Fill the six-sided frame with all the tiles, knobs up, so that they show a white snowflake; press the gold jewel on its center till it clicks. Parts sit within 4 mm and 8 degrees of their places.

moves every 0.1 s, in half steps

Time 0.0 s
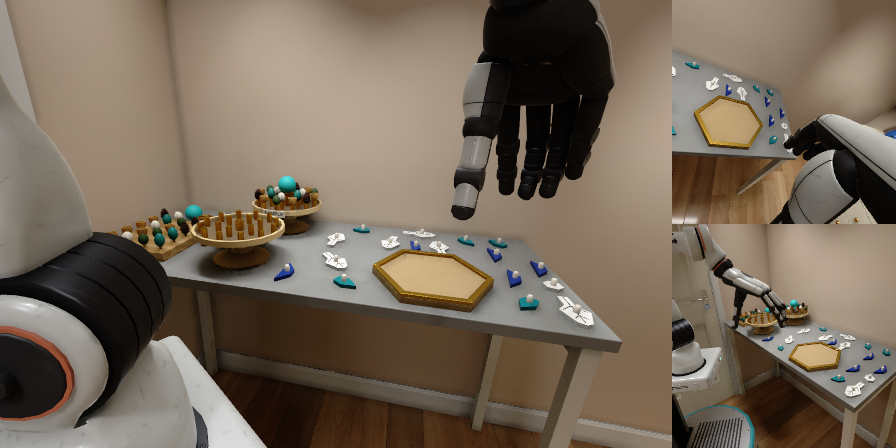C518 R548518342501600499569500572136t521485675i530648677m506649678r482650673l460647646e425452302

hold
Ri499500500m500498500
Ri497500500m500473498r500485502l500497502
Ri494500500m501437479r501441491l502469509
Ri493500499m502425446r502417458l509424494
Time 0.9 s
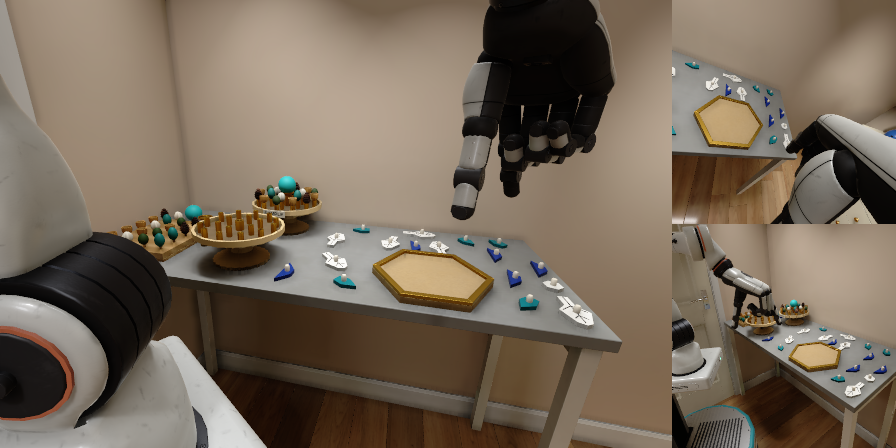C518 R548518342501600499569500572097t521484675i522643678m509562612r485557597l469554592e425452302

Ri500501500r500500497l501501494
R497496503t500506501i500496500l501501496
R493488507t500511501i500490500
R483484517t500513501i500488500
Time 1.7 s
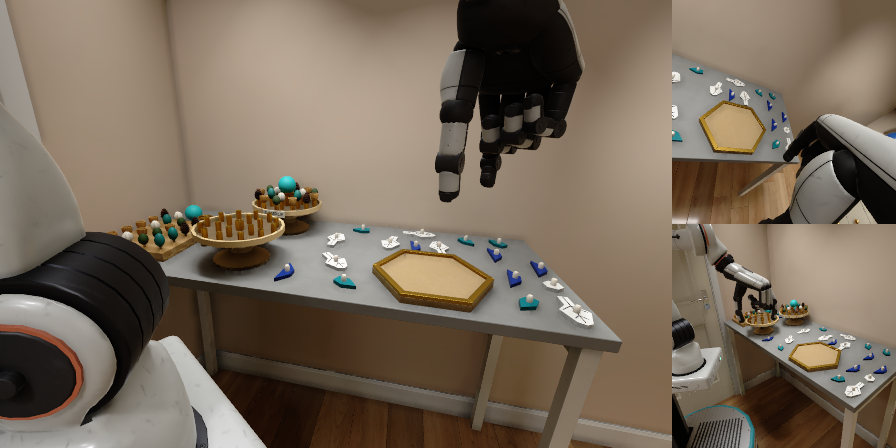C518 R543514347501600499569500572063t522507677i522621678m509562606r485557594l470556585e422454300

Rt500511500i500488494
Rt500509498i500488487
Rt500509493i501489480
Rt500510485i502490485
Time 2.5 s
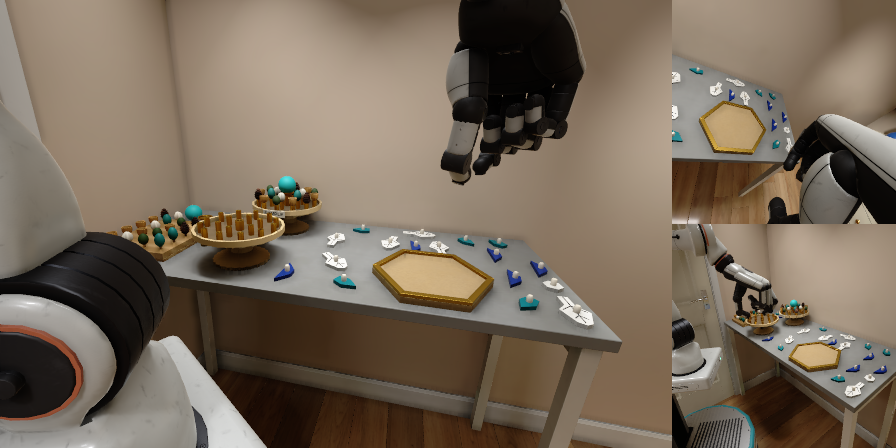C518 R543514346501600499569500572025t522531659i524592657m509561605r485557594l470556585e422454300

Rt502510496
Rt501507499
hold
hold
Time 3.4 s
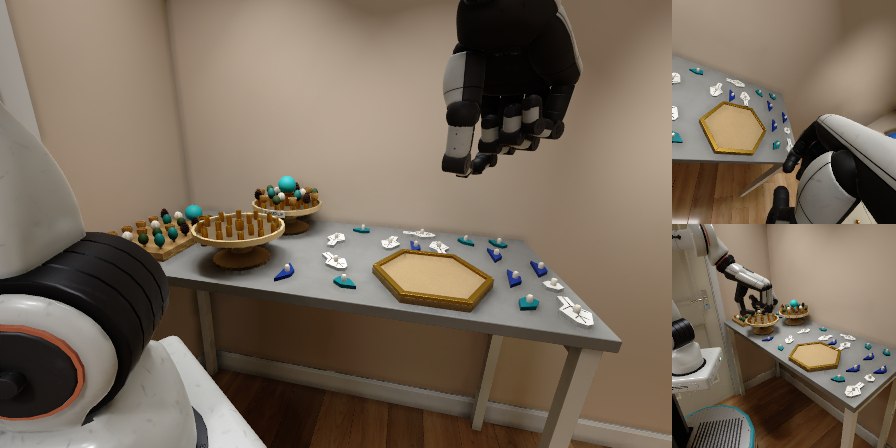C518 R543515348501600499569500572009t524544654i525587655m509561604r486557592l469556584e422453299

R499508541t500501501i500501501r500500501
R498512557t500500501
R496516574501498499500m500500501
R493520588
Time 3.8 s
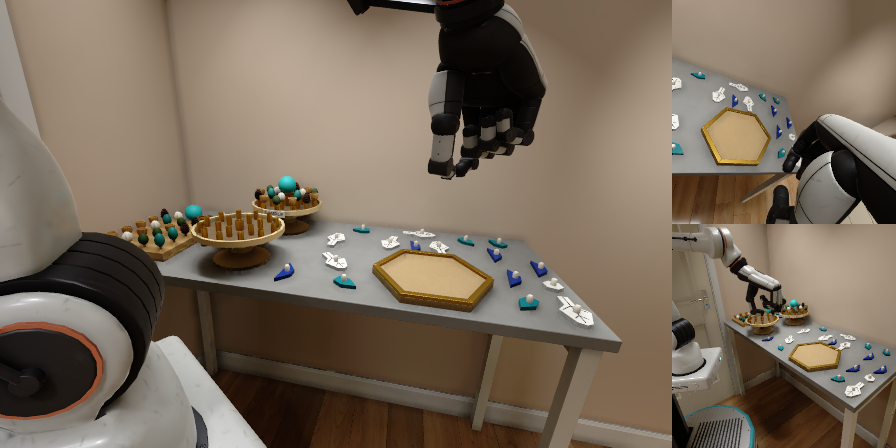C518 R543518362501600499569500573010t525544655i525589657m509562605r486557594l470556585e426453297

R488524596
R485526599
R480526599504498498500
R474528600
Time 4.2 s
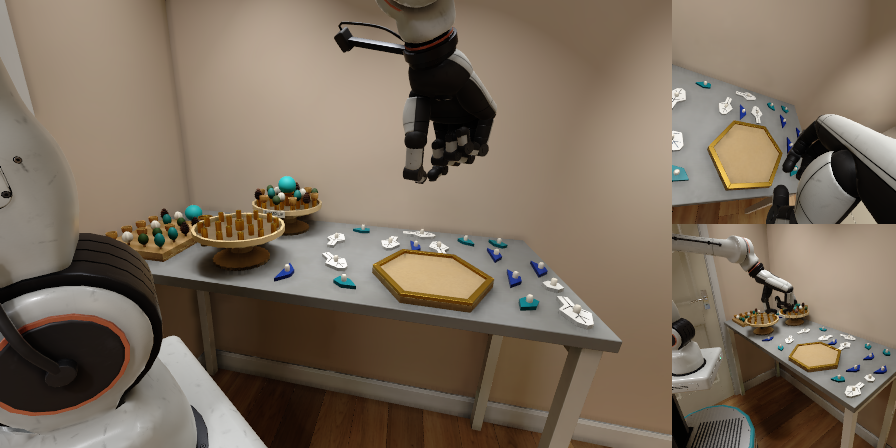C518 R539524384501600499568500573010t525544655i525589657m509562605r486557594l470556585e435451296

R468530594
R460532594
R451534589504498498500
R444536582
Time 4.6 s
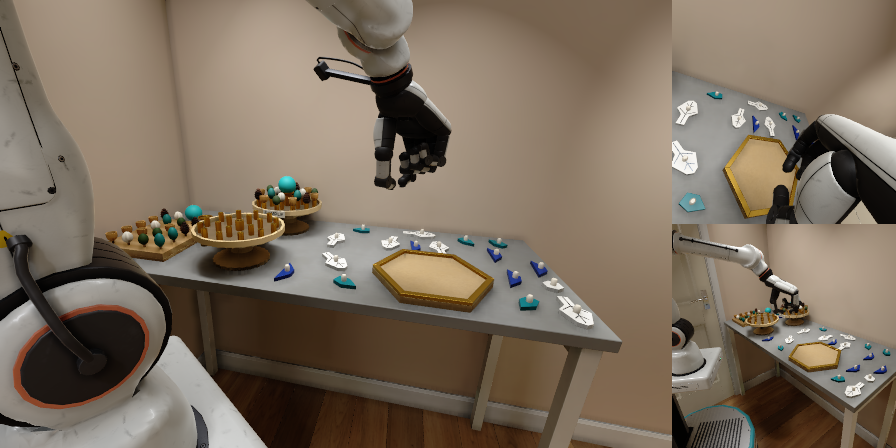C518 R529531404502600500567499574010t525544655i525589657m509562605r486557594l470556585e442450298

R437538572
R428540564
R419542556504498498500
R416542544
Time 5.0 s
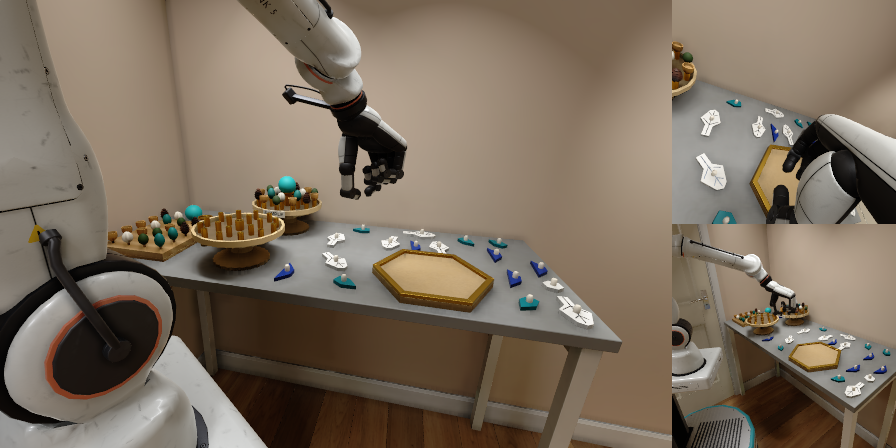C518 R513540417503600501567497575010t525544655i525589657m509562605r486557594l470556585e445450300

R410544533
R407544525
R407544516504498501500
R407546508
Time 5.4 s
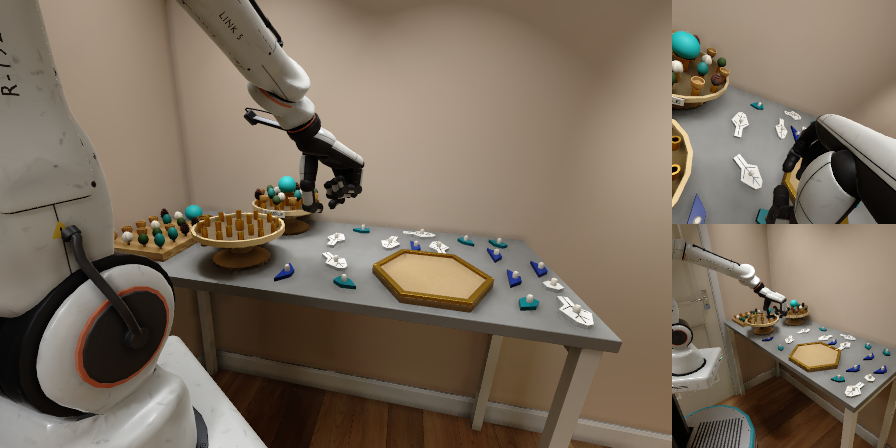C518 R493550423503600503566496575010t525544655i525589657m509562605r486557594l470556585e446450299

R408548501
R415550496
R429548493501498501500
R450544494
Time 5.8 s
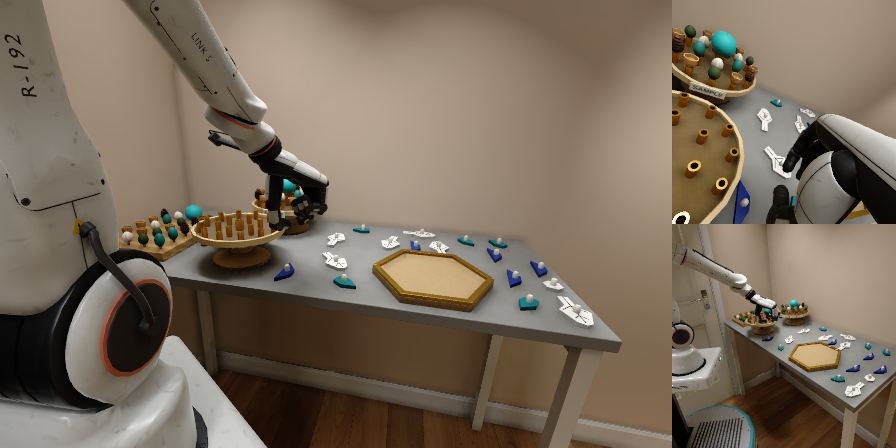C518 R476560422504600504565495576010t525544655i525589657m509562605r486557594l470556585e448450299

R472536495
R487524496
hold
hold
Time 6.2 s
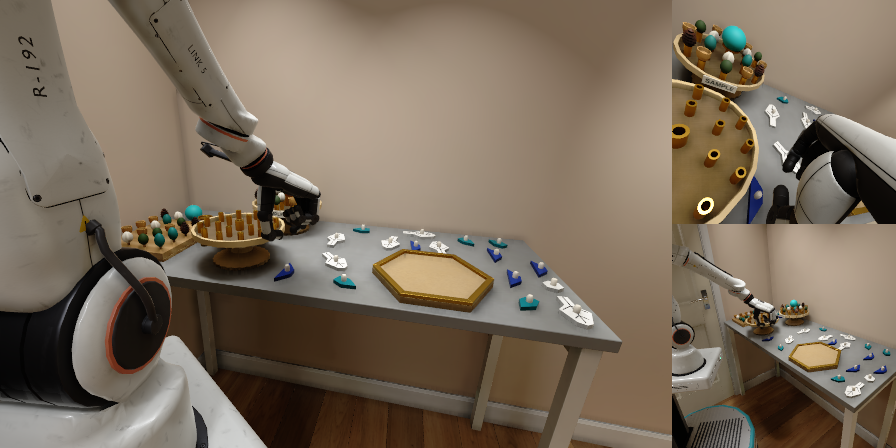C518 R473565422503600504565495576010t525544655i525589657m509562605r486557594l470556585e448450301

hold
hold
R501500499
hold
R501506499e500506503
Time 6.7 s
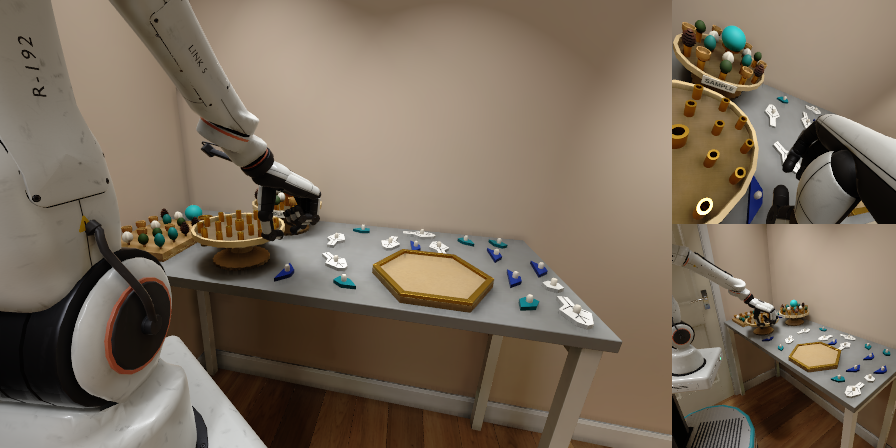C518 R473565422502600504565496576010t525544655i525589657m509562605r486557594l470556585e448450301

R501520499e500522500
R501536499e500538500
R501546499e500544503
R500548500e502542504
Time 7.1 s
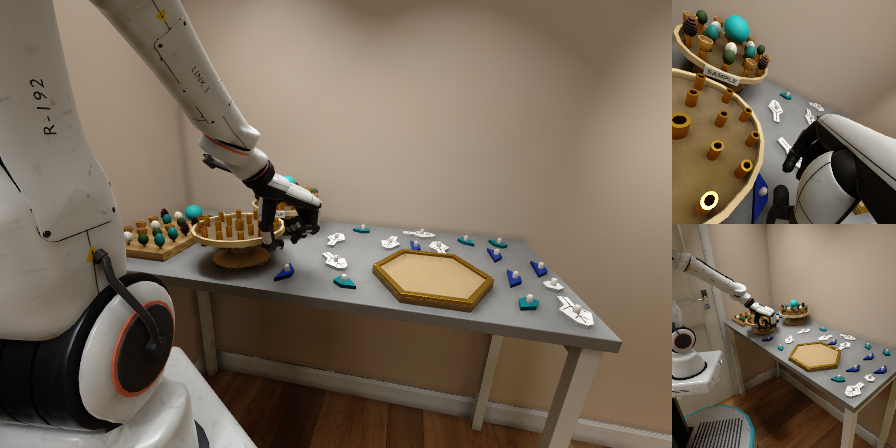C518 R473572422502600504565496576010t525544655i525589657m509562605r486557594l470556585e448456302

R499542499e500542503
R500528497e500540494
R501512499e500524494
hold
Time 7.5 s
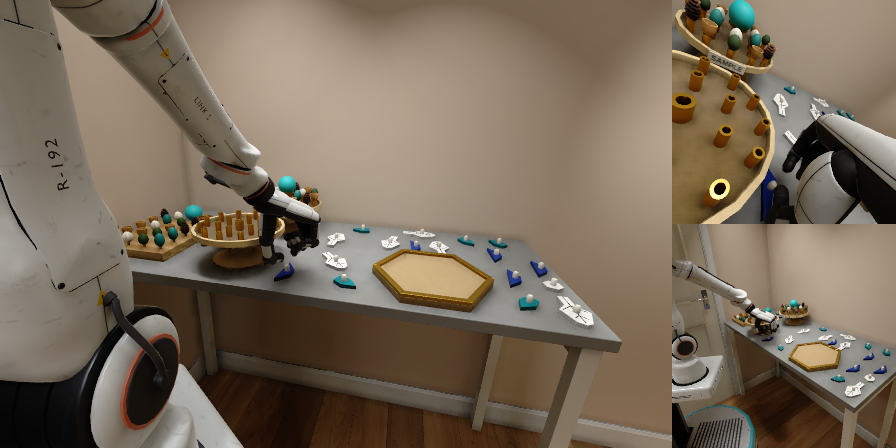C518 R473579422502600504565496576010t525544655i525589657m509562605r486557594l470556585e448464301

hold
hold
hold
R499506499
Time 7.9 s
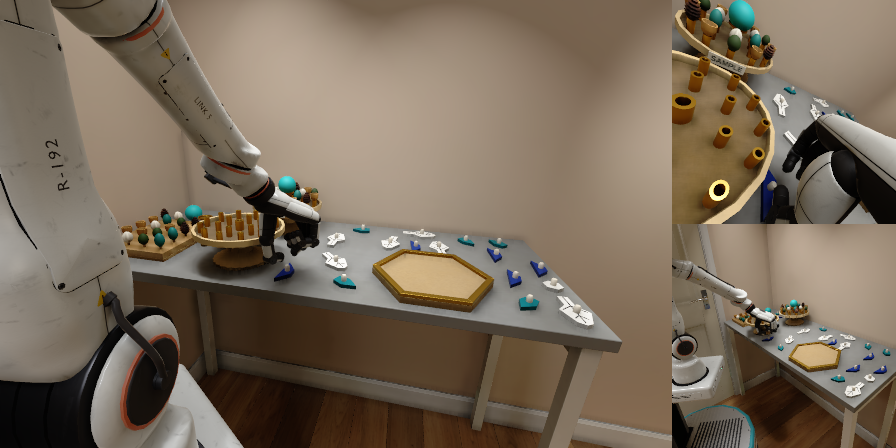C518 R473579422502600504565496576010t525544655i525589657m509562605r486557594l470556585e448464301

R497512500499502499500
R499518499
R499522499
R500524497
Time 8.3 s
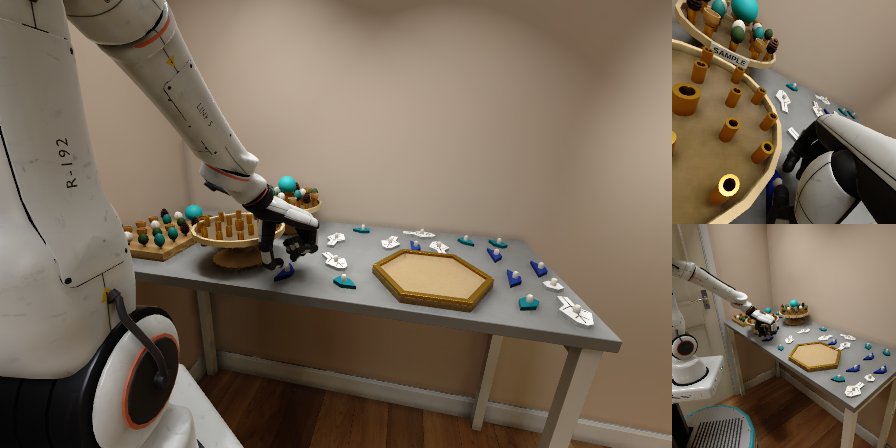C518 R472583422503600503566496575010t525544655i525589657m509562605r486557594l470556585e448464304

R501524499
R501522499
R501518499
R500510497
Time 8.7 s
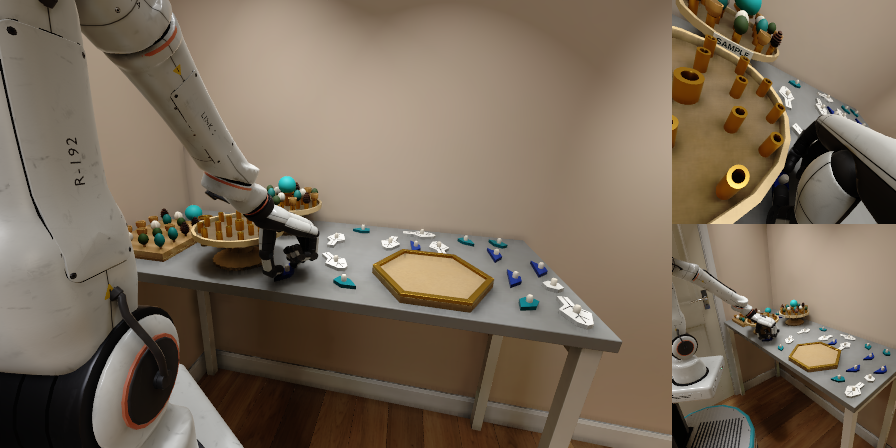C518 R472587422503600503566496575010t525544654i525589657m509562605r486557594l470556585e448464308

hold
hold
R501504499t500502500i500497500
R501502499t500504500i500495500
hold
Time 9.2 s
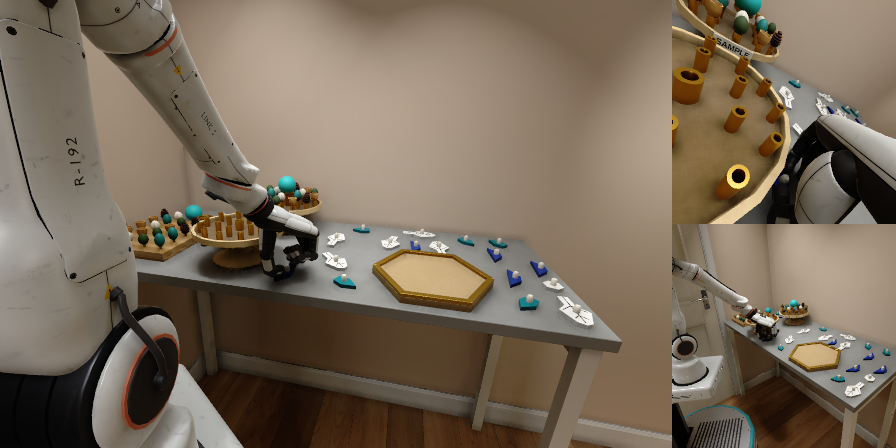C518 R472587422503600503566496575006t525547654i525586656m509562605r486557594l470556585e448464308

Rt500503500i501495500
Rt500502500i501495500
Rt500502500
Rt500503500i500501500
Rt500499500i499500500r500500499l500500499
Rm500500497r500501497l500500498
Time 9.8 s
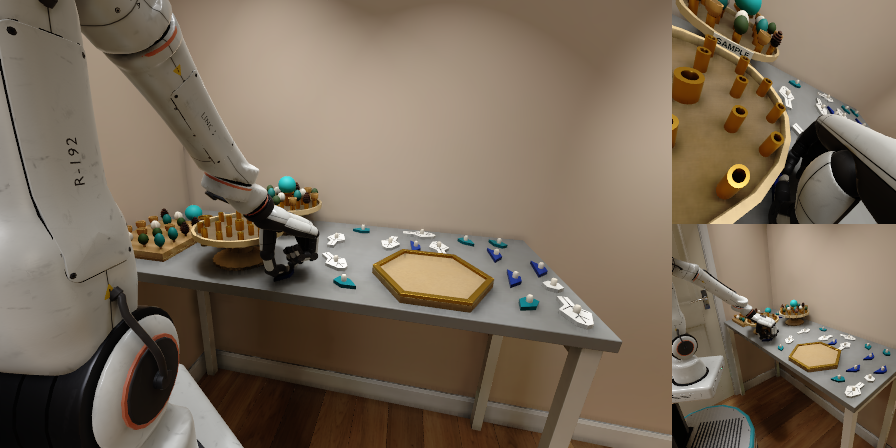C518 R472587422503600503566496575000t525550654i526582656m509562605r486557594l470556585e448464308

Rt500499500i500498500m500500496l500500497
Rm500500496r500501497l500500497
R500492497
R501480496500498500500
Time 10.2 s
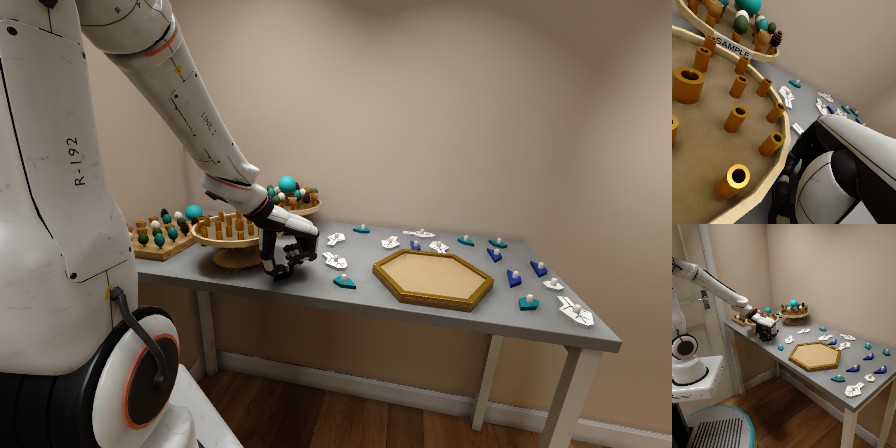C518 R472587422503600503566496575001t524549654i526581656m509562601r486558590l469556581e448464307

R507460498t500501500m500500499r500500499
R518448495500496500500i500499500l501501499
R541450492499488501500
R563458489499482501500t500502500
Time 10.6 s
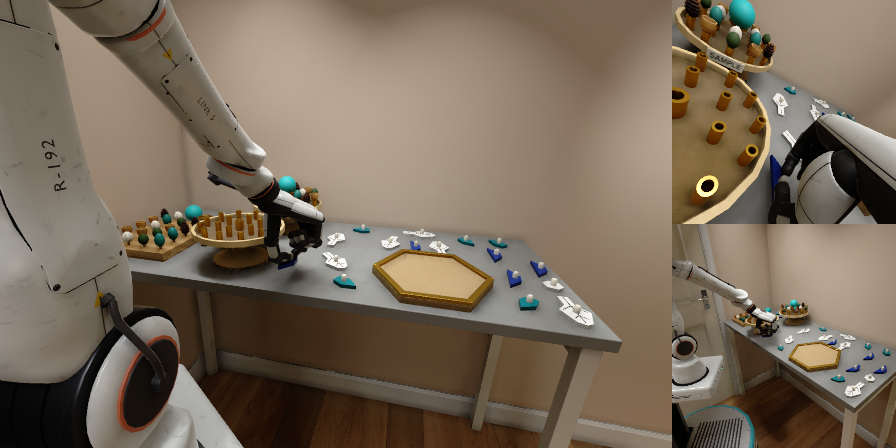C518 R477578421503600503562496578001t524549654i526581656m509562600r486558589l470557580e448464300

R569470491501482501500
R565482490500484500500
R559490490500484500500i500498499
R556490490501484499500
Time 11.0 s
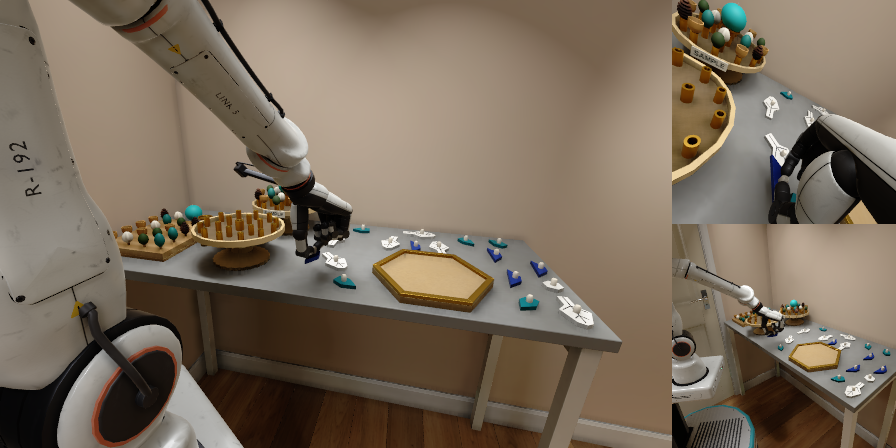C518 R491573419501600503551497586000t524550655i526581657m509562600r486558589l470557580e446464299

R556492490501484499500
R555496489500484500500
R554500490500486500500
R555498492501486499500
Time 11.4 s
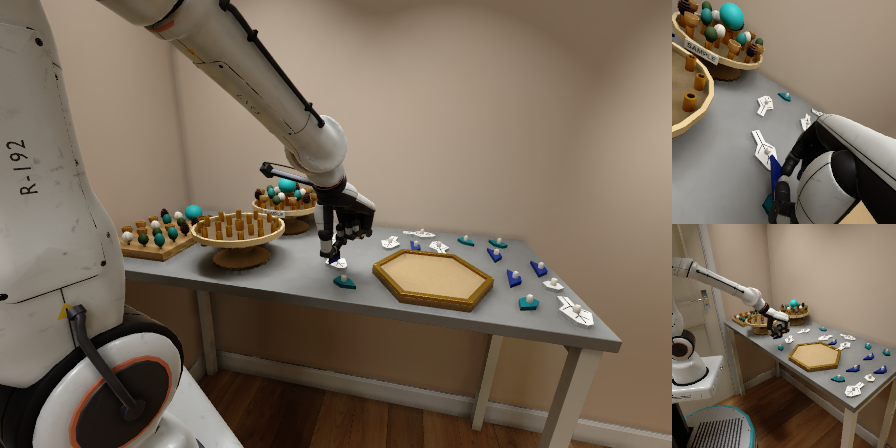C518 R503572418501600503542496591000t524550655i526581656m509562600r486558589l470557580e447464302

R559500490501484499500
R565498490501482499500
R569500489501480499500
R580502488501478499500
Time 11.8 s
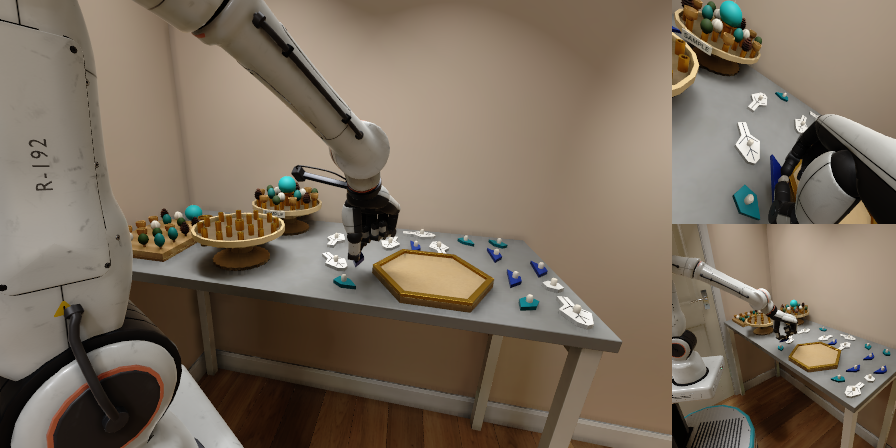C518 R517573416501600504529496596000t524550655i526581656m509562600r486558589l470557580e452464309

R596506487501474499500
R590514487501476499500
R575522488501480499500
R544524492500488500500
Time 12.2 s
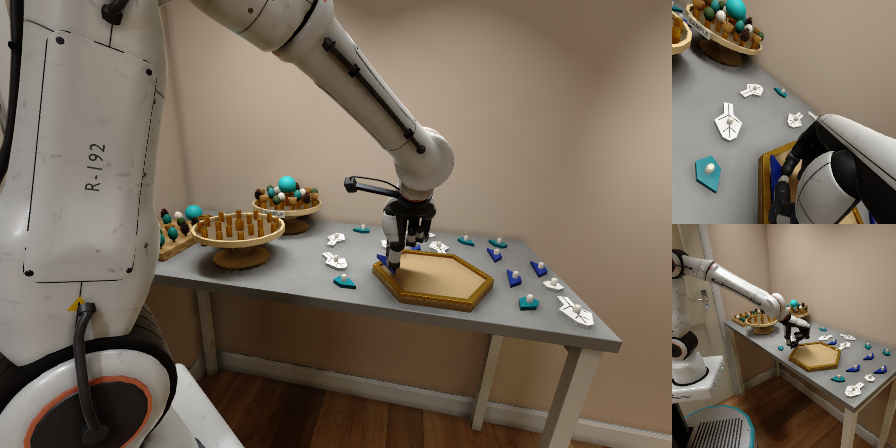C518 R535576413500600504512496599000t524550655i526581656m509562600r486558589l470557580e465466318

R518526495
R500518497
R497506497
hold
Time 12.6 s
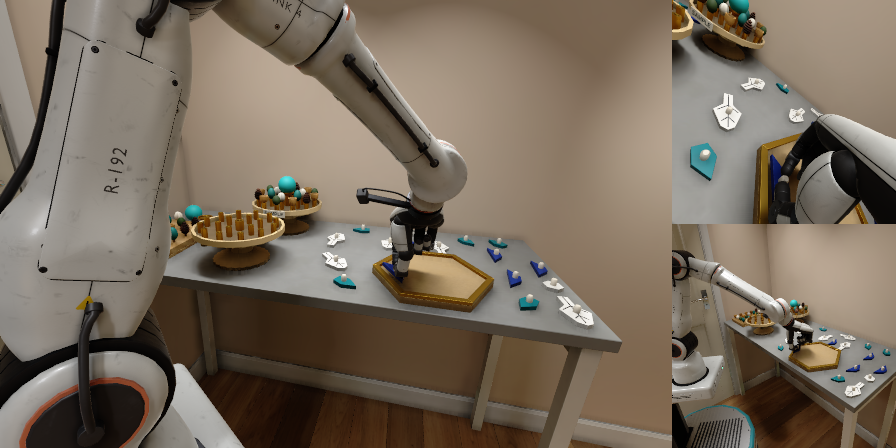C518 R538580413500600504510496599000t524550655i526581656m509562600r486558589l470557580e468467320

hold
hold
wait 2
R499496499500498500500
hold
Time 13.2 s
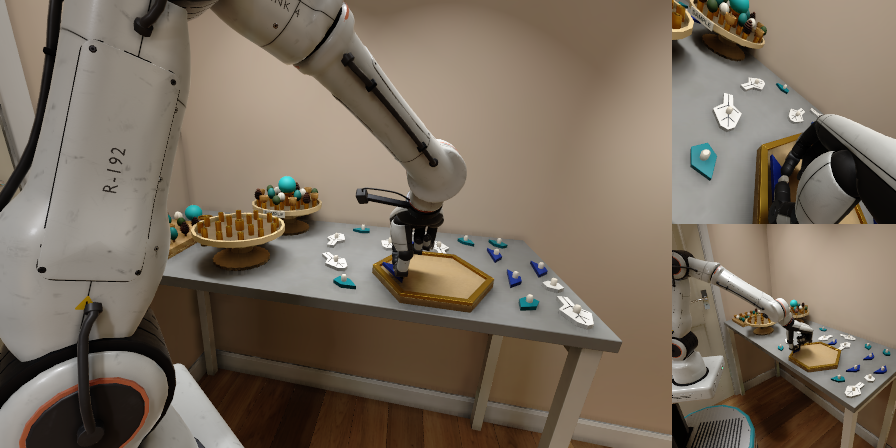C518 R538580413500600504510496599000t524550655i526581656m509562600r486558589l470557580e468467320

R500498497
hold
hold
R499500499500502500500
R500502500499506501500
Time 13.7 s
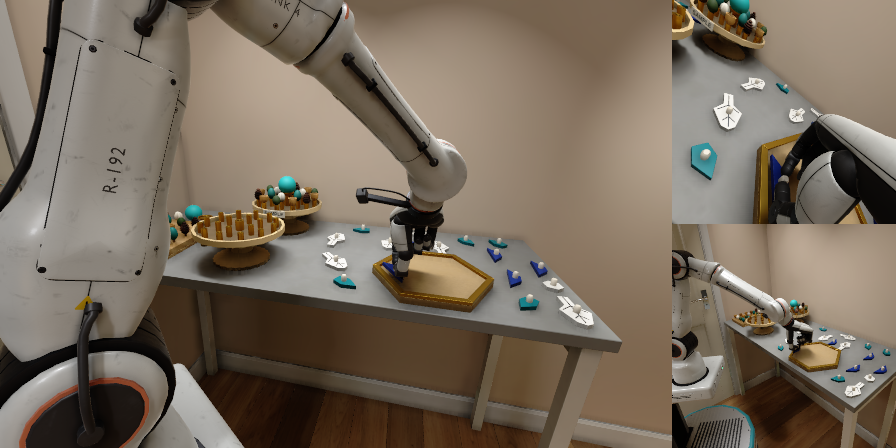C518 R538580413500600504511496599000t524550655i526581656m509562600r486558589l470557580e468467320

R500504500499506501500
R500504500497506500500
R499506499
R499510499
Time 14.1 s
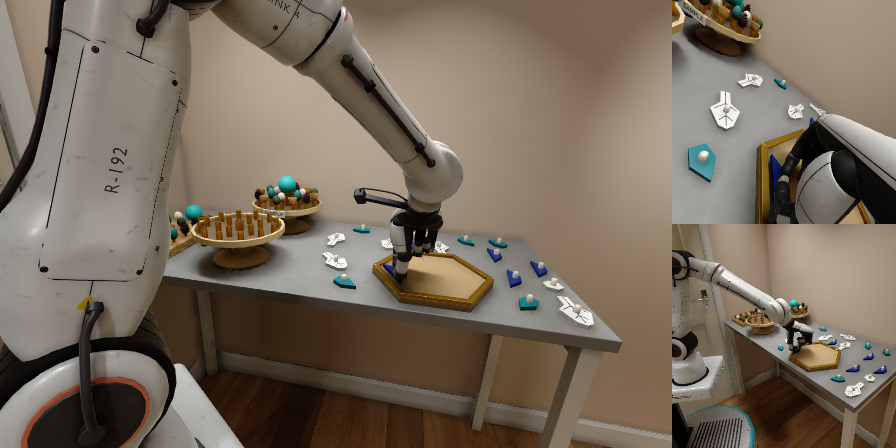C518 R538581413500600502515498599000t524550655i526581656m509562600r486558589l470557580e468467321

R497512497
R497510497i500499500
R497506497t500501500
R499504499t500499500i500501500
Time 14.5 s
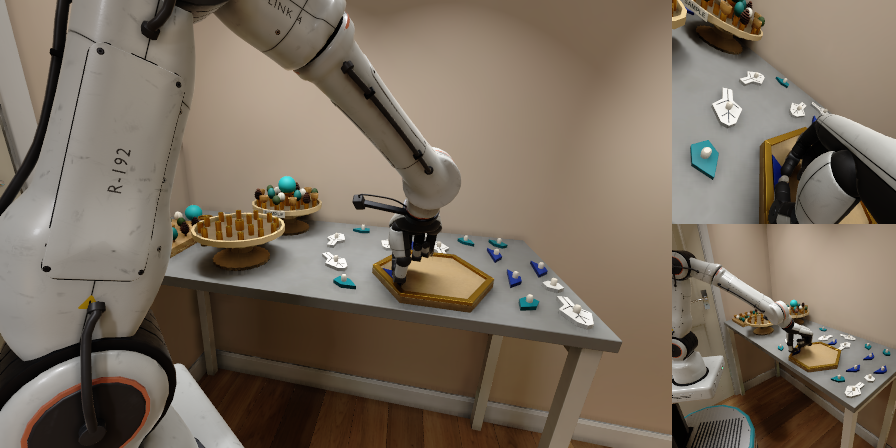C518 R537584413500600502514498599001t524550655i526581657m509562600r486558589l470557580e469467321

Rt500498500
Rt500497500i500502500
Rt500497500i499503500
Rt500496500i499504500
Ri499504500
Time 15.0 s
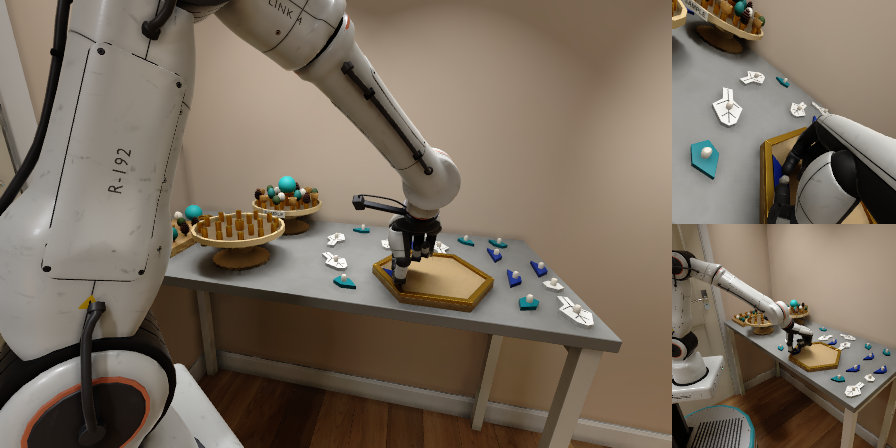C518 R537584413500600502514498599006t524546654i525584656m509562600r486558589l470557580e469468321

Rt500497501i499504501
R499492499
R500482497
R501464499t500501500m500500501r500500501l500500501
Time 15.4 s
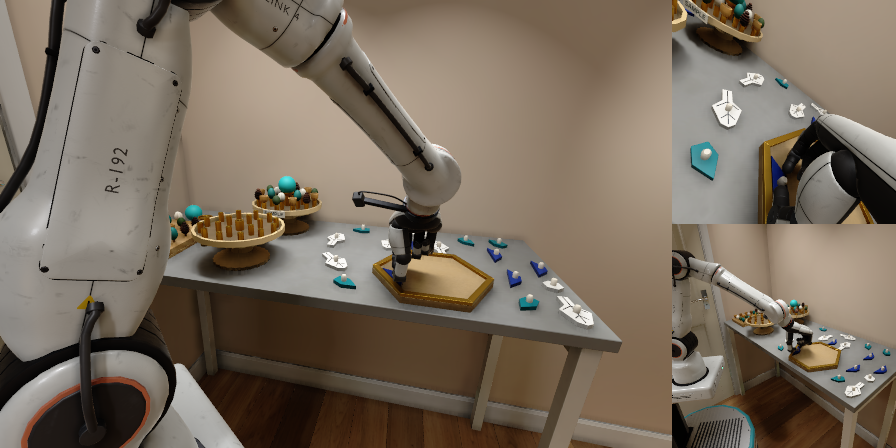C518 R537581412500600502514498599010t524544655i525587657m509562600r486558589l470557580e468467321

R506446500501502501500t500502500m500500503r500500503l500500502
R524432501500506500500l500500502
R547428500500514500500i500499500m500500503r500500503l500500502
R575440503500520500500m500500503r500499502
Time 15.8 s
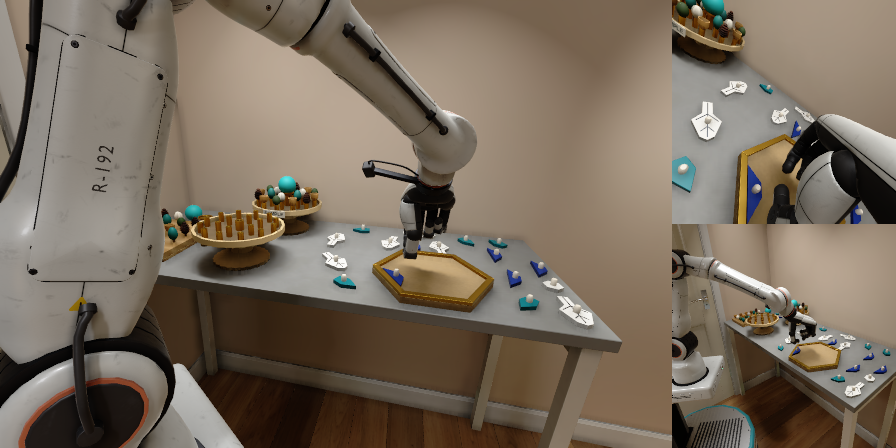C518 R545567413500600503522497598008t524546655i525588657m509561603r486558593l469557583e466466318

R596462504500526500500l501499501
R608484503500530500500l501499501
R608496503501530499500l501499501
R596506504500528497500
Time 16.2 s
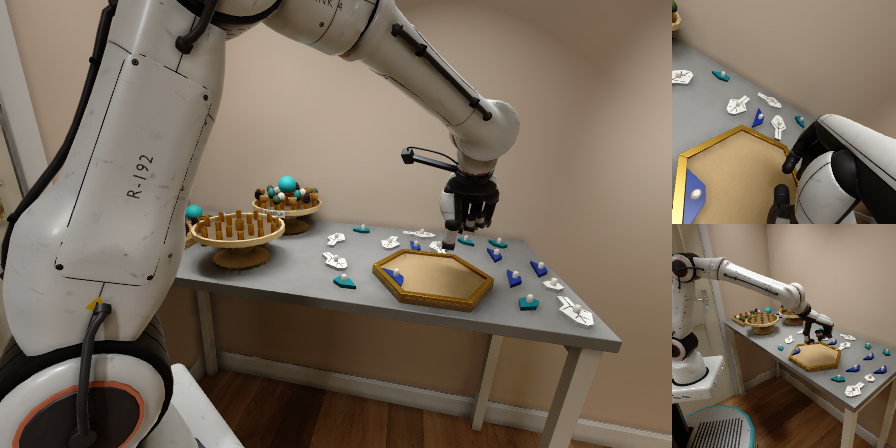C518 R568564414500600503542497591007t524546655i525587657m509561605r486557594l470555584e475470323

R582514504500524497500
R555518503501516496500
R531518499501508496500
R510512498500504497500
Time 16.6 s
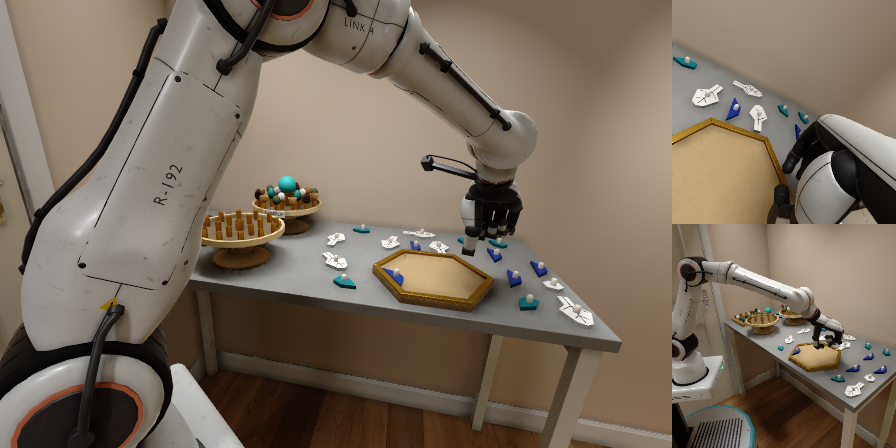C518 R578568415500600503551497586007t524546655i525587657m509561605r486557594l470555584e483474327

hold
hold
hold
B502500500
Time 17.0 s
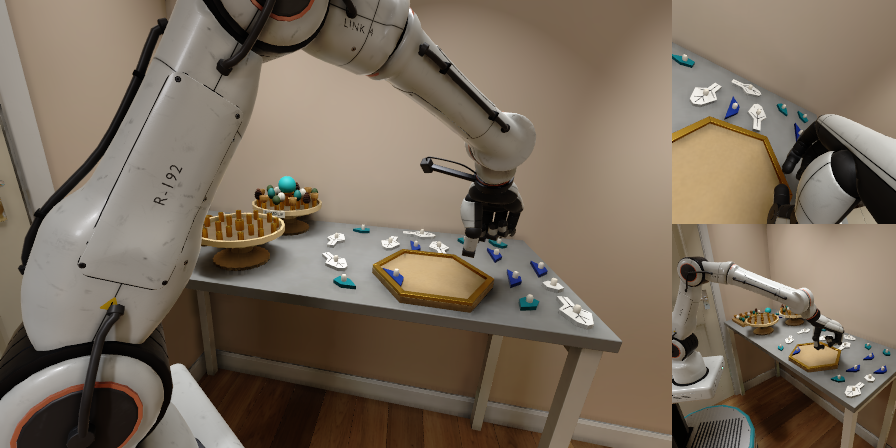C518 R578568415501600503551497586007t524546655i525587657m509561605r486557594l470555584e483474327

B512500500
R500500500 B528500500
B543500500
B549500500
